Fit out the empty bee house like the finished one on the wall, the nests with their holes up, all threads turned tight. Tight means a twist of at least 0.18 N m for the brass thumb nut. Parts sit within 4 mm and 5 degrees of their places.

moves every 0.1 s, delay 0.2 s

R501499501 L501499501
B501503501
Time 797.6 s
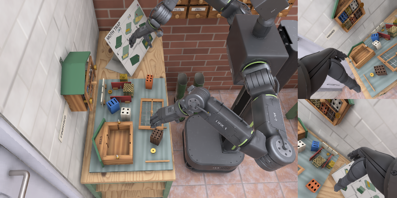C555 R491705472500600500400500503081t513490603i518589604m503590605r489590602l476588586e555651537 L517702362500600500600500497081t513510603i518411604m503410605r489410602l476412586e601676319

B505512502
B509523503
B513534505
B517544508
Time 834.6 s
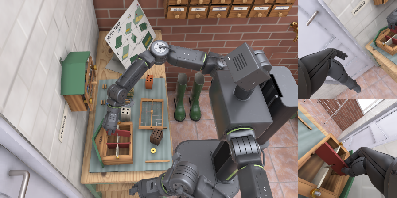C555 R457753377478597499490497401001t514531605i521545606m505545605r492536547l482535543e514702457 L500702297500600500600500504081t513511603i520411604m506410605r492466556l482467550e584688263

hold
hold
R501504501
Rt502515494i498492497m499493497
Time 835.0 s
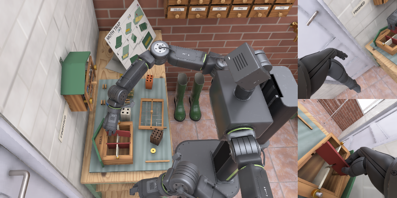C555 R457754377477597499490497401001t514532604i521545606m505545605r492536547l482535543e514702457 L500702297500600500600500504081t513511603i520411604m506410605r492466556l482467550e584688263

R501502501
R501498502
R501495502
R501492501
R501491501
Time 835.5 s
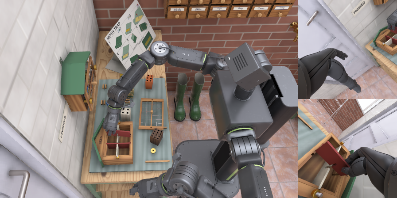C555 R457754377477597499490497401001t514532604i522545606m505545605r492536547l482535543e514702457 L500702297500600500600500504081t513511603i520411604m506410605r492466556l482467550e584688263

hold
hold
R501498501
Rt501514494i497492497
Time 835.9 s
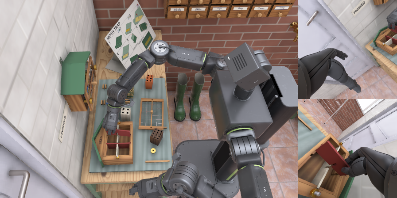C555 R457752377478597500490497401001t514532604i522545606m505545605r492536547l482535543e514701458 L500702297500600500600500504081t513511603i520411604m506410605r492466556l482467550e584688263

hold
hold
hold
R501500501499497500500
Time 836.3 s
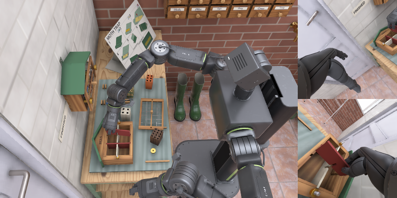C555 R457752377478597499490497401001t514531604i521545606m505545605r492536547l482535543e514701458 L500702297500600500600500504081t513511603i520411604m506410605r492466556l482467550e584688263

R501500502498494501500
R501501503498492501500
R501501503498492501500
R501501502497491501500t500514495
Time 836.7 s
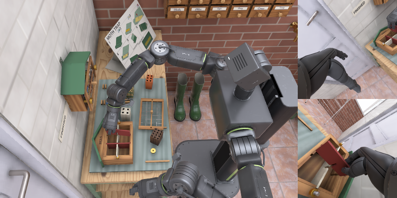C555 R457752377477597498494496400001t514531604i521545606m505545605r492536547l482535543e514703458 L500702297500600500600500504081t513511603i520411604m506410605r492466556l482467550e584688263

R501502502497491501500
R501503502
R501504502
R501507501500499500500
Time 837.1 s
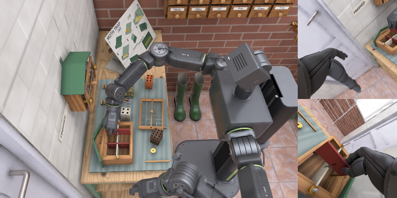C555 R457753378477597492504493400001t513531604i521545606m505545605r492536547l482535543e514707458 L500702297500600500600500504081t513511603i520411604m506410605r492466556l482467550e584688263

R501509501
R501508501
hold
hold
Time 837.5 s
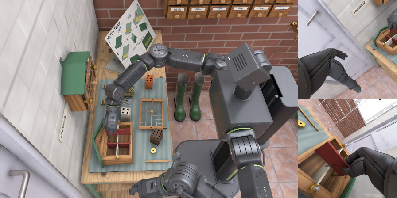C555 R457755378477597492506493400001t513531604i521545606m505545605r492536547l482535543e514708458 L500702297500600500600500504081t513511603i520411604m506410605r492466556l482467550e584688263

R502500501
hold
hold
R501508501e500502498
R501517501e499506497
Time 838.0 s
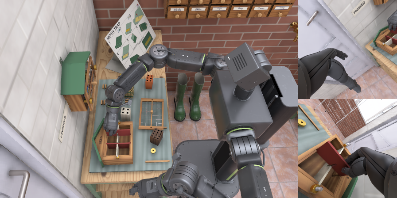C555 R457756378477597492506493400001t513531604i521545606m505545605r492536547l482535543e514709458 L500702297500600500600500504081t513511603i520411604m506410605r492466556l482467550e584688263

R501525501
R501528501499500501500
R501526501
R501521501t499511496i498494498m500495497
